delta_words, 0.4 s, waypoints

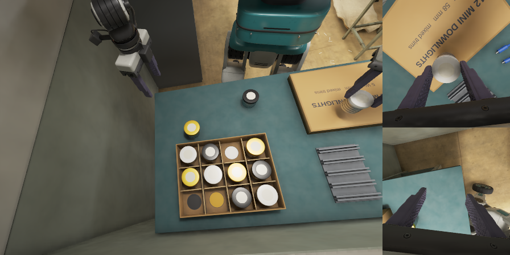R -209 487 373, 0 100 0, 25 0 97, 80. L 422 495 264, 1 100 0, 85 0 -53, 56. Base. Camera 1425, -13 92 37, 99 14 0

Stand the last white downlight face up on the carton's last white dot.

R right 0 tipaway 0 L left 143 down 1 near 46 ccw 1 tipleft 1 close 9 B500500500
